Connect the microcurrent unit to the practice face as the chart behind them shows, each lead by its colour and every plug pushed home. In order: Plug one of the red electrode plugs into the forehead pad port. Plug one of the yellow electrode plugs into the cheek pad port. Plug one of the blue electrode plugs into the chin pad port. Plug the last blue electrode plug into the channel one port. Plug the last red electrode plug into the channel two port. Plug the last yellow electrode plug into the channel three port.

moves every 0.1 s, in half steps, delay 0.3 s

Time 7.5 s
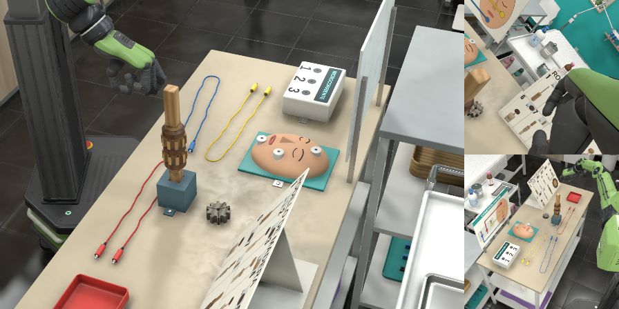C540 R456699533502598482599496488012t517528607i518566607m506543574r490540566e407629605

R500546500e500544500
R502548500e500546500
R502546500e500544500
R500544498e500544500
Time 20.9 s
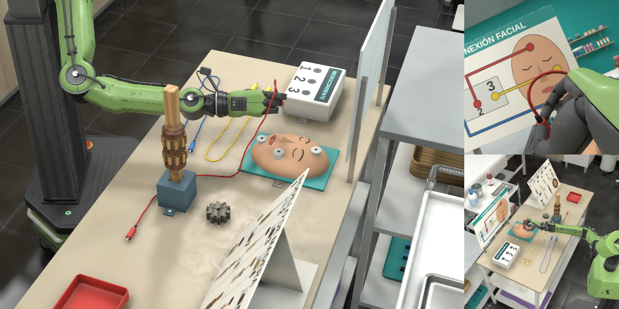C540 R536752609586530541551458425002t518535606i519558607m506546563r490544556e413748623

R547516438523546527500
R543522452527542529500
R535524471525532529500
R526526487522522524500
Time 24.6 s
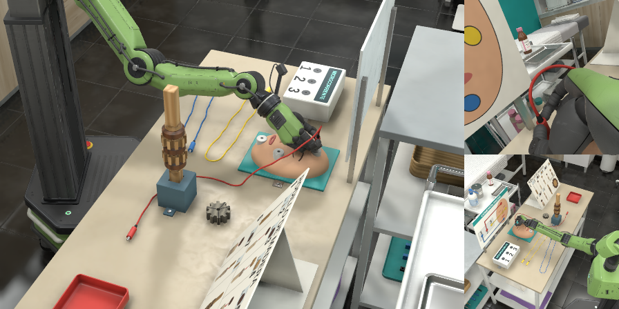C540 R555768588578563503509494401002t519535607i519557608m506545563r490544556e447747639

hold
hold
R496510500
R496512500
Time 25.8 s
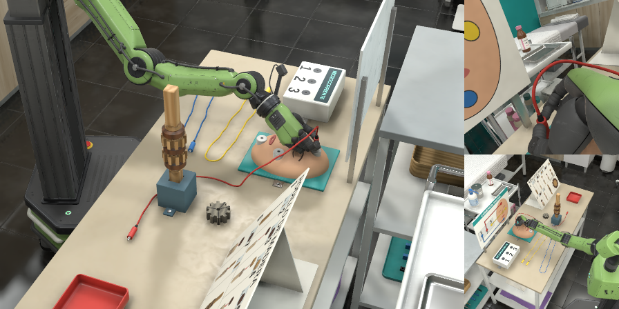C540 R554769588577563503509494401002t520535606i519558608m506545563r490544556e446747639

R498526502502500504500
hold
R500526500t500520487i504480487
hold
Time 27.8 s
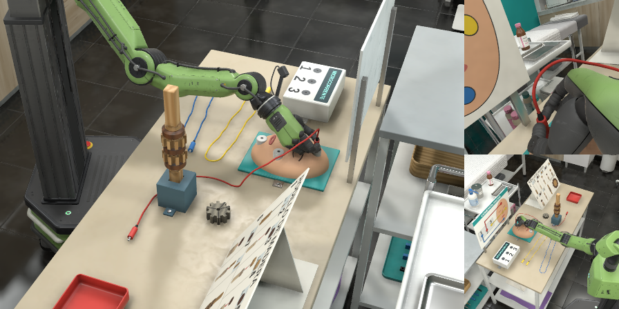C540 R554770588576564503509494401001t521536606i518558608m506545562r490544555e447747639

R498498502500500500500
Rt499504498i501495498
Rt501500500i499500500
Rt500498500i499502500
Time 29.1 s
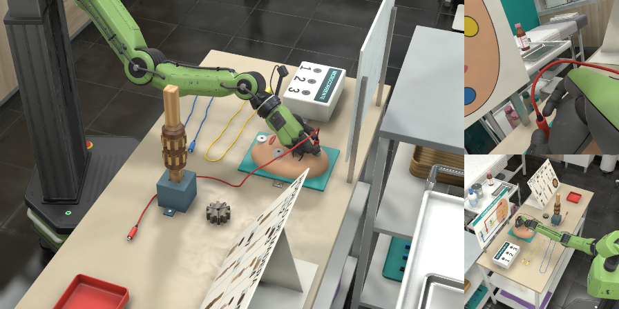C540 R554770588576564503509494401012t519528606i517566608m506544568r490542560e446747639

R486476501498502500500
R480460500496504500500
R480438498496506500500
R482418500496506500500
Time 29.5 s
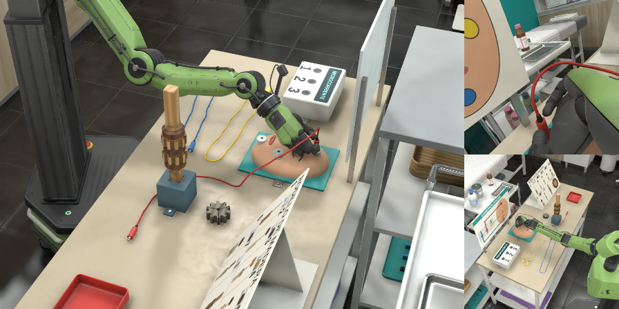C540 R553768588576564502508494401012t517528606i517566608m506543574r490540566e445748638

R488420503496506500500
R494438501496504500500
R498464500
R500486500
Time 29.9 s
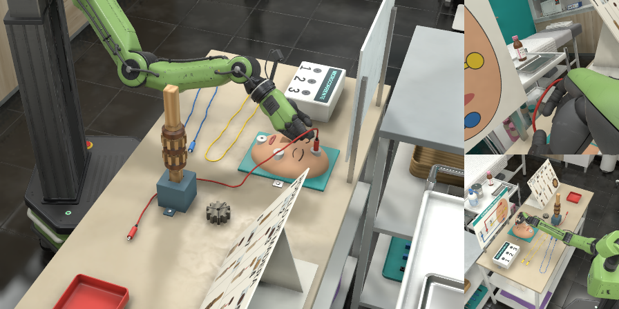C540 R549754588577564497504491401012t517528606i517566608m506544574r490540566e442746634

hold
hold
hold
hold
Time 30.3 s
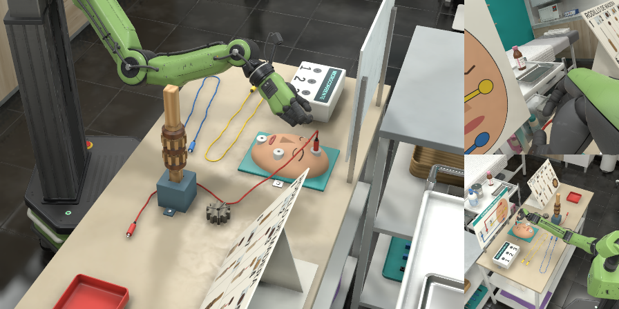C540 R548748588577564495503490401012t517528606i517566608m506544574r490540566e443745634

hold
hold
R483508508496498500500
R464516518492496499500
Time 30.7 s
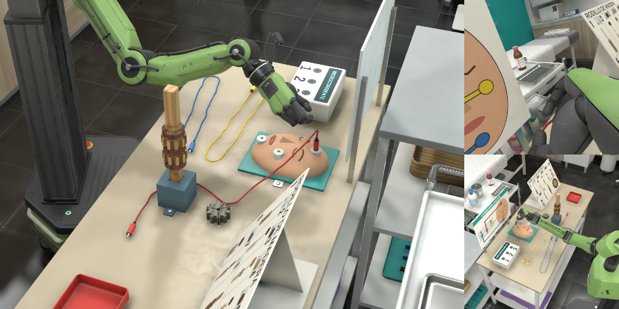C540 R548747588577564495503489401012t517528606i517566608m506544574r490540566e443745634

R441522530488492501500
R423526540484488500500
R416528550484486502500
R416528554485484507500
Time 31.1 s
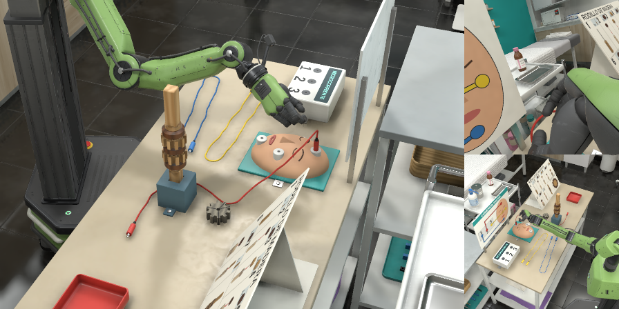C540 R541750591577564494505484401012t517528606i517566608m506544574r490540566e433748630

R422530556485480510500
R428528559486478515500
R442524552491482513500
R460520540493486511500
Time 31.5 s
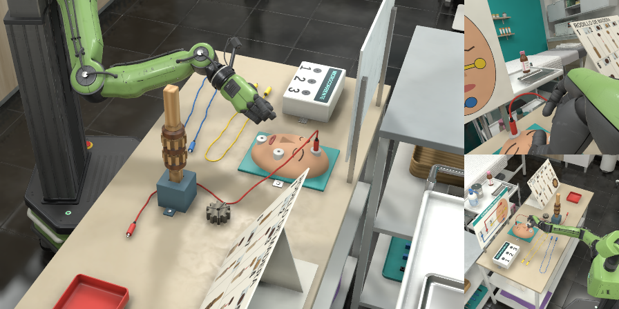C540 R525755600576565495516474405012t517528606i517566608m506544574r490540566e414747622

R479514524
hold
hold
hold
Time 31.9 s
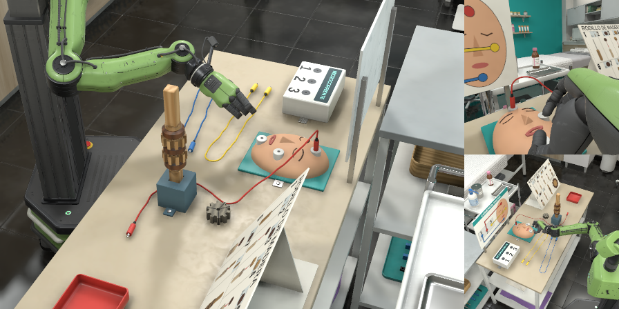C540 R513760609570571498529469410012t517528606i517566608m506544574r490540566e401736613

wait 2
B500500504
B500500517
B500500535
R504500502 B500500551
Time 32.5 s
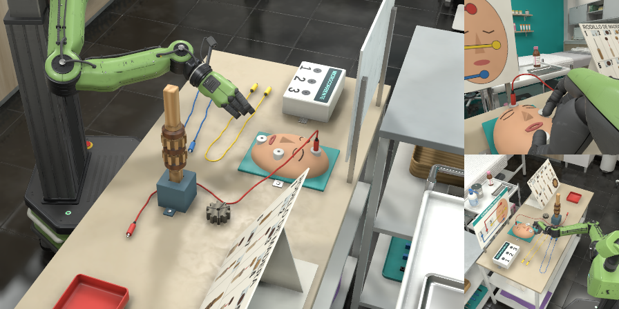C540 R513760610570571499530469410012t517528606i517566608m506544574r490540566e401736614

R504500504 B500500561
R502500504500498500500 B500500566
B500500564
B500500557
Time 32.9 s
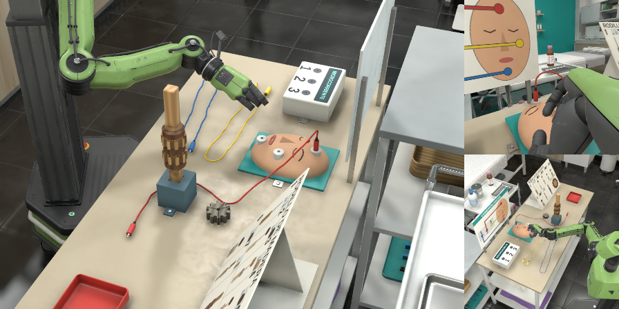C540 R527760626570571507540469414012t517528606i517566608m506544574r490540566e417736618

B500500545
B500500530
R498498498
R498498496500502500500
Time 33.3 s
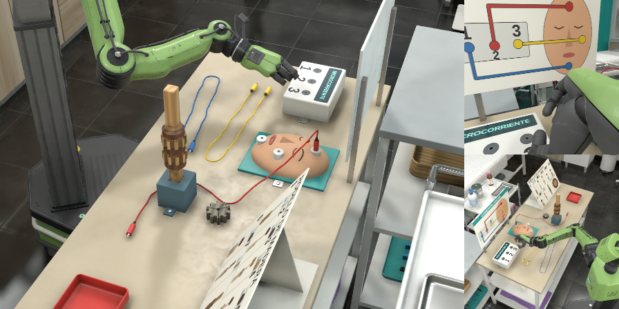C540 R544760654567571520555469423012t517528606i517566608m506544574r490540566e436736625

hold
hold
R500500500
hold
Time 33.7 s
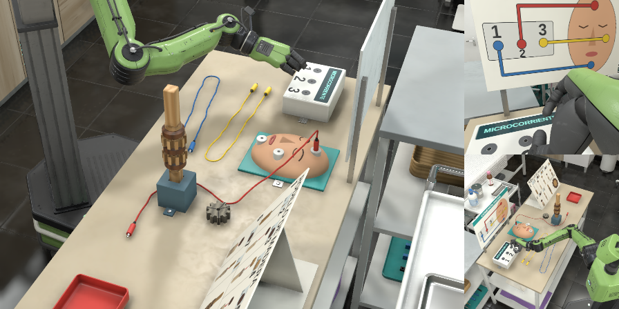C540 R546760659567571522558469424012t517528606i517566608m506544574r490540566e438736626

hold
hold
R498500502
R485504507498496502500
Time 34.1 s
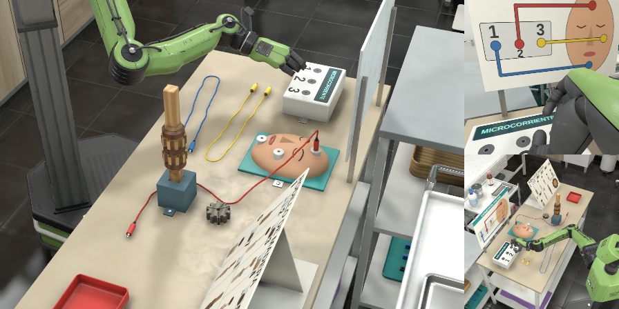C540 R546760659567571521557469424012t517528606i517566608m506544574r490540566e438736626

R469510511493492505500
R450516517491488511500
R437524524490486515500
R433532527490484519500
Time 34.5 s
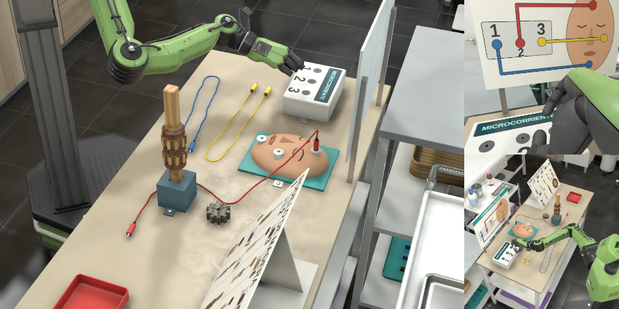C540 R543761660565573522560469427012t517528606i517566608m506544574r490540566e437732623

R433538527488484521500
R435544527490484523500
R437546526489484525500
R447540523492486521500
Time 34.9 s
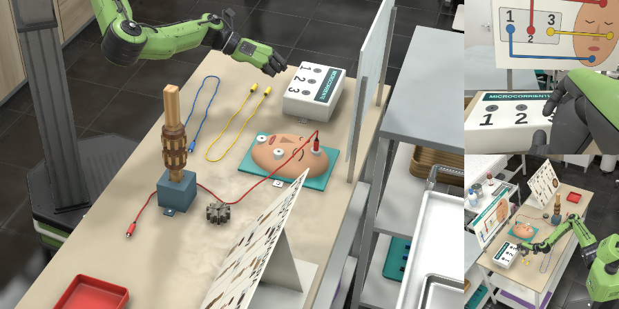C540 R529767665553582522571471436012t517528606i517566608m506544574r490540566e439713618

R462532518494490517500
R475524511495494512500
R483516508497496508500
R489508505498498504500
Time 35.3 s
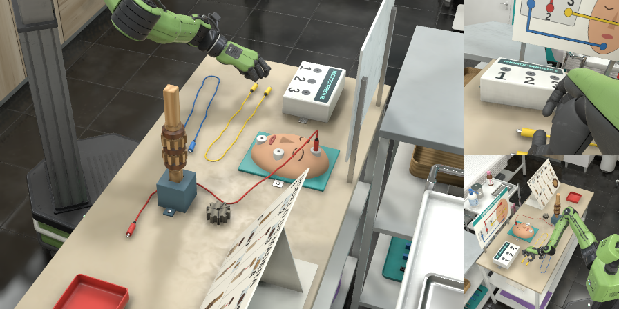C540 R517775670539590521581478445012t517528606i517566608m506544574r490540566e448697620

R496504502
hold
R500502500500500500500
hold
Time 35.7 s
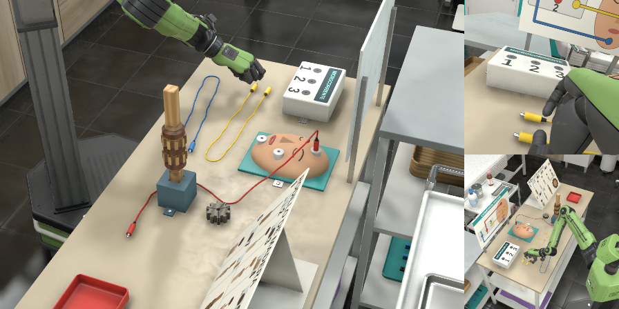C540 R515777671535592520583480447012t517528606i517566608m506544574r490540566e453693623

hold
R502504502504498502500
R506512505506496505500
R507520507509492507500
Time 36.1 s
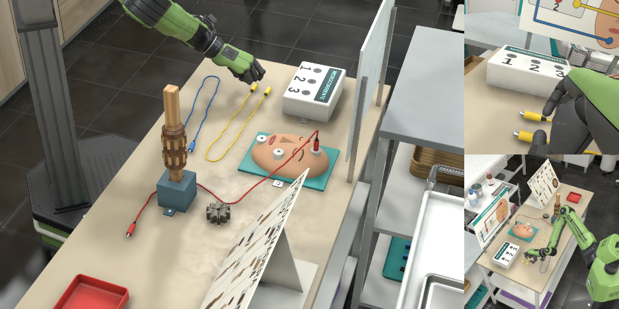C540 R515778671535592520583480447012t517528606i517566608m506544574r490540566e452693622

R507524507511490509500
R504526502511490509500
R502526498511492509500
R500520496510494505500
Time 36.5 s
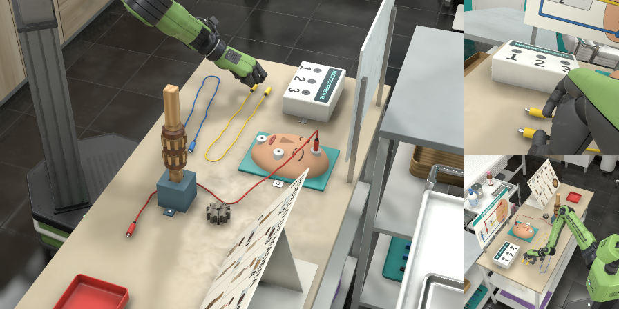C540 R516781672529592527586487451012t517528606i517566608m506544574r490540566e454693623

R500514496506494503500
R500510496504496502500
R498508496502496502500
R496508500502498502500
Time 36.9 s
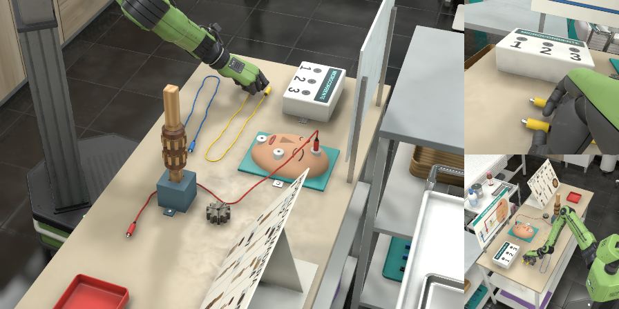C540 R516786672524591535589494455012t517528606i517566608m506544574r490540566e451696621

R494508503502498502500
R494508503502498504500
R496508504502498504500
R498504502502498502500
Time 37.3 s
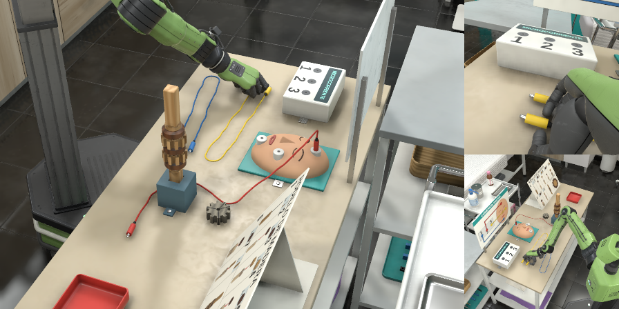C540 R515788672521591537590497457012t517528606i517566608m506544574r490540566e450697621

R498502500
Rt500499501
Rt500498501
Rt500503501i501496500
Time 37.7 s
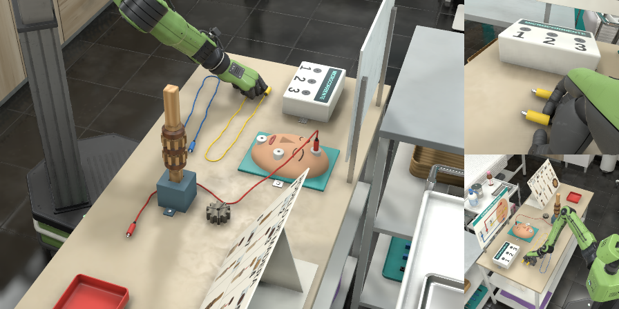C540 R514789672519591538591499458011t518529606i517566608m506544574r490540566e450696621

Rt500504501i501495500
hold
Ri500495500
Ri500495500
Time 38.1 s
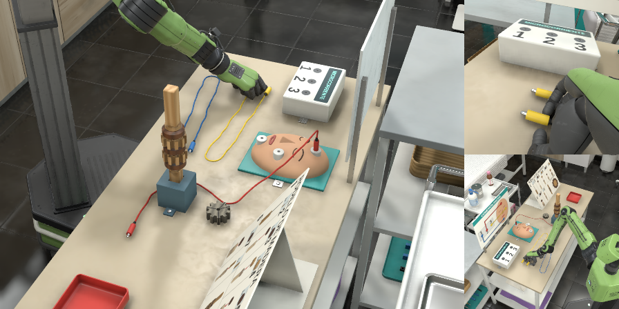C540 R514789672519591538591499458008t518530606i518564608m506544574r490540566e450696621

Rt499502500i500495500
Rt499503500i500495500
Rt499500500i500499500
Rt500503498i501496497m500500498r500500498
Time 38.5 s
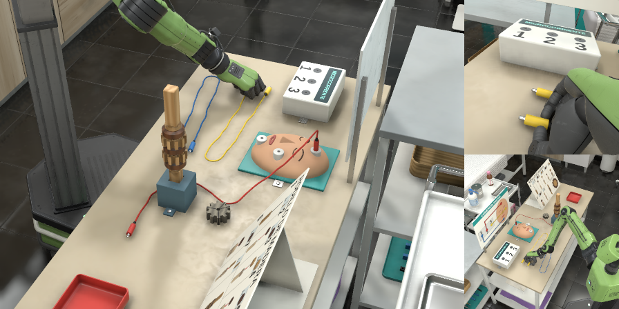C540 R514789672519591538591499458004t518533606i518559608m506544574r490540566e450696621

Rt500507496i501493495m500500497r500500497
Rt500508496i501492495m500500497
R500498500t500508497i501492497m500500497r500500497
R502494502498502498500t500507498m500500497r500500497
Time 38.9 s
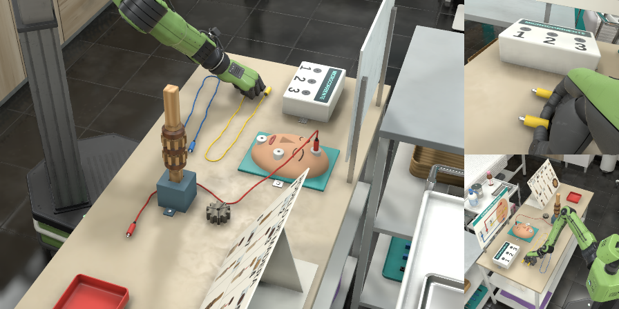C540 R514789672519591538591499458002t518533606i519557607m506544573r490540565e450696621

R502488504496504498500t500504499i501496499m500500497
R499484508494506495500t500503499m500500497r500500497
R497478508492508495500m500500497
R495474508491508493500m500500497r500501497
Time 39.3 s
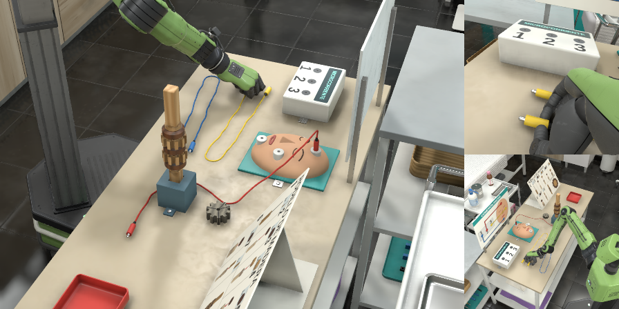C540 R515788672520591536590497456001t518534606i519557608m506544569r490540561e451695622

R489474505491508491500m500500497
R486474503491510491500
R486478501491508493500m500501499r500501499
R490484501492506495500
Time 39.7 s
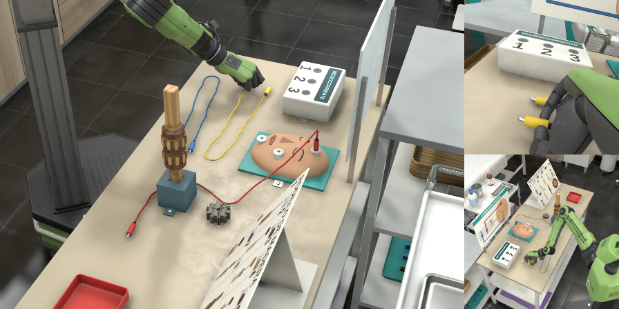C540 R514783674527592529587490452002t518534606i519557608m506544565r490541558e452694622

R494490501
R496492500498502498500
hold
hold
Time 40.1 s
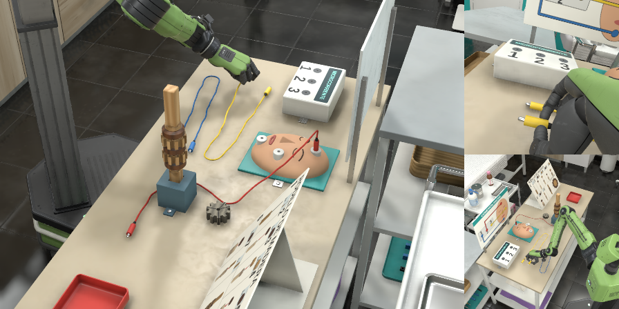C540 R512779673532592523584484448002t518534606i519557608m506545564r490542557e451694622

hold
R509492489492502497500
R517484476483502492500
R526474462473502491500
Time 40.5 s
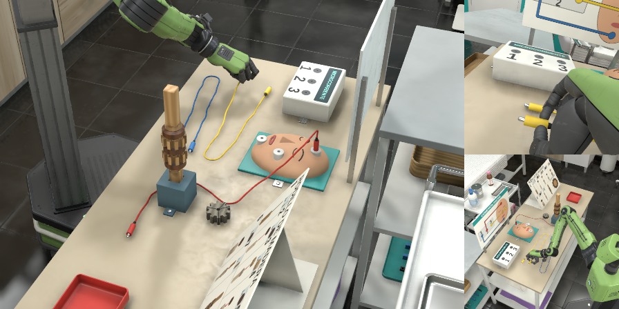C540 R511779673533592523584483448002t518534606i519557608m506545564r490542557e450695621

R529466451465504490500t501504498r500501500e481518490
R534458441461506490500e460546482
R535456435459508492500m500500499e461548484
R533454435460510496500t501505497r500500499e477540494
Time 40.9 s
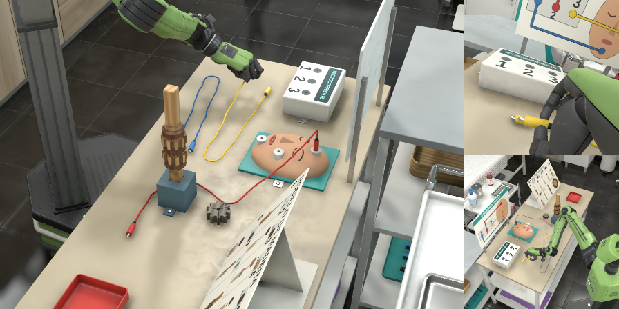C540 R517774665539592505581468451002t518534606i519557608m506545564r490542557e449697621

R531456437462512498500t501506497i501494497e486530497
R529458437464514500500t501507496i501493496
R527462434465514504500
R525466432469514509500t500508496i501492495
